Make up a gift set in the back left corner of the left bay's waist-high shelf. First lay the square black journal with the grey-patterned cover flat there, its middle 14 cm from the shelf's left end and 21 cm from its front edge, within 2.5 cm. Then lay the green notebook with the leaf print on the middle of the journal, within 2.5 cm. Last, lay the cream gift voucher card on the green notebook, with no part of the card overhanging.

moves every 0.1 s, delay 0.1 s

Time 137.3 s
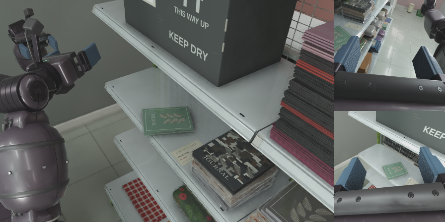C539 R449581404530506595591469473094e440646306 L390624488568507427427496432094e350705539

hold
R503502503
R509505509502499500500
R519511517503499501500
R528518525505498501500
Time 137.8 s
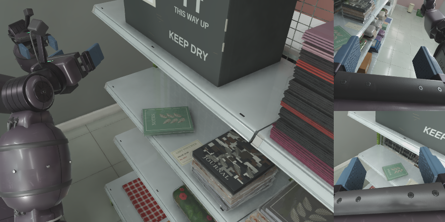C539 R451582406530505595591470473094e440647306 L390624488568507427427496432094e350705539

R534525528506498501500
R536531526507498501500
R535536520508498501500
R533541514508498501500
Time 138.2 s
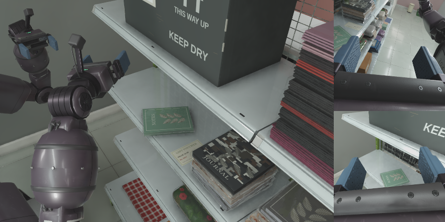C539 R465593417527497596593473473094e442651308 L390624488568507427427496432094e350705539

R530546509508498501500
R528549505508499501500
R526550502509499501500
R525550502509500502500
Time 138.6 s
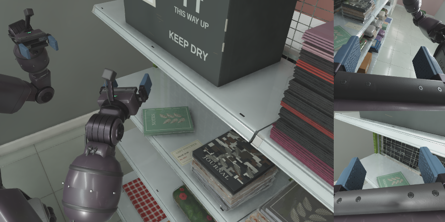C539 R477612420525486596594478473094e443671313 L390624488568507427427496432094e350705539

R524551502510500503500
R523551501510501503500
R522552499511501504500
R520552497512502505500
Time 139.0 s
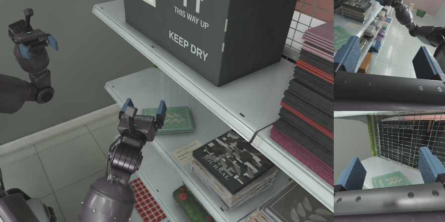C539 R486630421526475593594485470094e437696321 L390624488568507427427496432094e350705539

R517550494514502506500
R515547491516503507500
R513542488516503508500
R511536486516504510500
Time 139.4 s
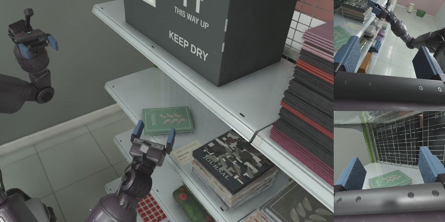C539 R494653418532458585594502465094e424721335 L390624488568507427427496432094e350705539

R509527483516505511500
R507520483516505511500
R506513483515505512500
R505507484514505513500
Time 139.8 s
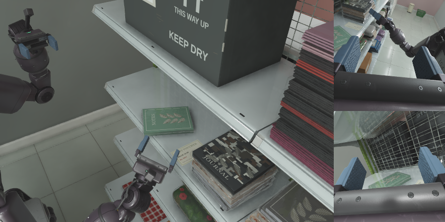C539 R498664411545446571589524462094e410734348 L390624488568507427427496432094e350705539

R504503485513505514500
R503502489512505515500
R503502494510505515500
R502502499508505515500
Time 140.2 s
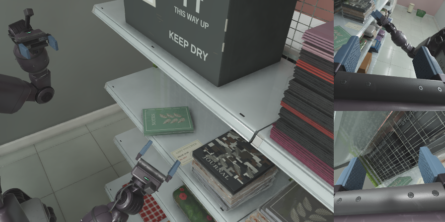C539 R500666406561445557579549462094e405735345 L390624488568507427427496432094e350705539

R501502502507505515500e526453435
R502502505506506517500
R503500507504506518500e530455467
R503496506502506519500e531457477
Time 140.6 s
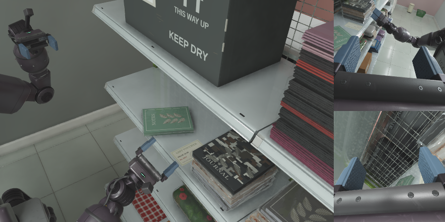C539 R500666407576456547562569463094e415719321 L390624488568507427427496432094e350705539

R503492503502505519500
R504489502501504520500
R506488499501503520500
R507488496501502520500
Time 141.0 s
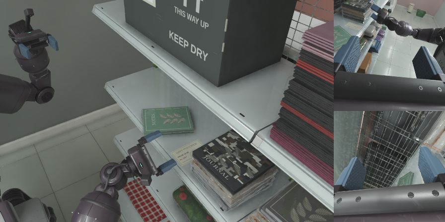C539 R502663408589478541539583461094e427702313 L390624488568507427427496432094e350705539

R509490492501501520500
R511492490501501521500
R512494487501500521500
R514497486501500520500
